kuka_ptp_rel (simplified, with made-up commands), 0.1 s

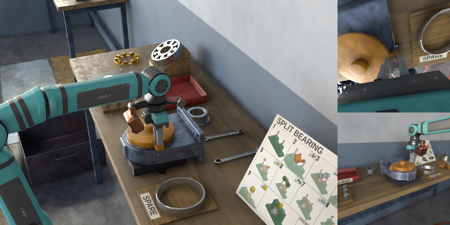R joints 2 -16 112 0 84 -167, 494 -17 135, 0 0 -100, -26 -97 0, 22. Camera -221 -1222 1054, 46 73 -50, 83 -56 -5

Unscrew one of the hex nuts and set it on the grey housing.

PTP_REL {A1 -0.11, A2 -0.07, A3 0.06, A4 -0.17, A5 -0.19, A6 3.57}
GRIP(22.1)
